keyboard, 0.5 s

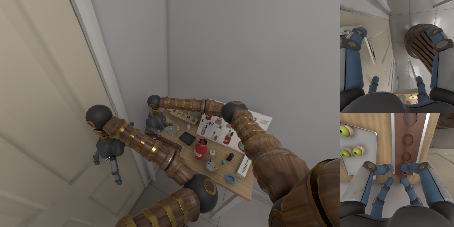R -98 737 603, -3 100 6, -96 -1 -29, 40, tips 0 -30 179, 30 0 179, 0 30 178, -29 0 179. L -239 589 313, 0 100 0, 98 0 19, 195, tips 0 110 179, 110 0 179, 0 -110 179, -110 0 179. Base. Camera 811, 0 68 73, 100 0 0

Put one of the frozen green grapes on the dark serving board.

R> d80 f5 w66 k2 q2 l1 x1
